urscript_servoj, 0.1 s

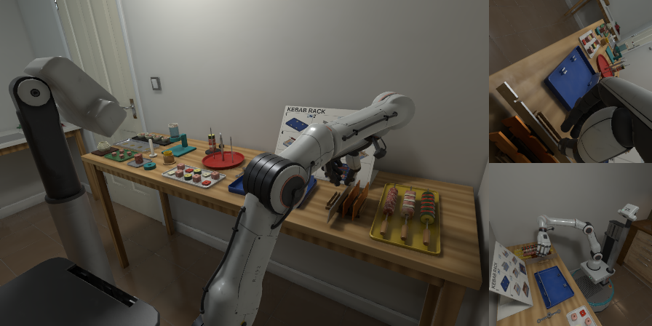R joints 24 20 66 2 113 -157, 641 -107 97, 34 -4 -94, -2 100 -5, 10, tips 21 51 177, 30 82 178, 6 82 178, -18 82 173, -39 85 155. Torso joints 228. Base. Camera -237 -270 529, 79 48 -38, 50 -86 -7
servoj([0.4184, 0.3440, 1.1547, 0.0275, 1.9774, -2.7387])
rq_move(236)
set_thumb([0.021, 0.051, 0.177])
set_index([0.030, 0.082, 0.178])
set_middle([0.006, 0.082, 0.178])
set_ring([-0.018, 0.082, 0.173])
set_little([-0.039, 0.085, 0.155])
set_torso([0.228])
set_base([0.000, 0.000, 0.0000])

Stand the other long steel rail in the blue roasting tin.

servoj([0.4175, 0.3509, 1.1550, 0.0113, 1.9801, -2.7324])
rq_move(237)
set_index([0.030, 0.083, 0.178])
set_ring([-0.018, 0.083, 0.173])
set_base([0.000, 0.000, -0.0002])
